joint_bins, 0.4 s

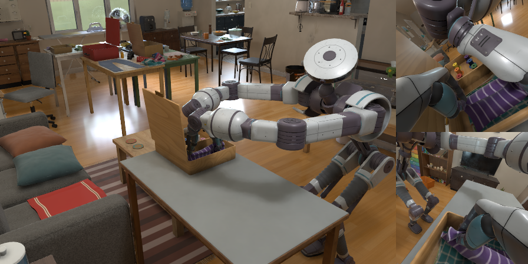R joints 119 57 -81 95 126 -89 -58, 654 -257 77, -29 -6 -95, -21 98 0, 0, tips 22 47 154, 30 63 155, 6 59 154. L joints 131 9 -95 71 107 -52 -21, 826 -241 92, 1 1 -100, -20 98 1, 0, tips 21 -55 150, 30 -67 153, 6 -67 153. Torso joints 258. Base. Camera 1440 1294 915, -36 -84 -40, -91 41 -3

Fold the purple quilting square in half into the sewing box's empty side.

126 131 126 123 127 127 120 0 128 128 128 128 128 128 128 128 128 125 121 128 119 127 129 126 0 128 128 128 128 128 128 128 128 128 127 128 128 128
